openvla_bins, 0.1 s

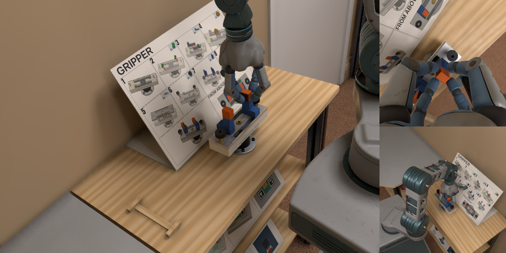R 141 -86 976, 19 73 65, 71 35 -60, 29, tips 0 -24 157, 24 0 157, 0 24 157, -24 0 157. Base. Camera 722, -14 -76 -64

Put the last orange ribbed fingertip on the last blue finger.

127 124 125 128 128 128 47 128 128 128 128 128 128 128 128 128 128 128 128 128 128 128
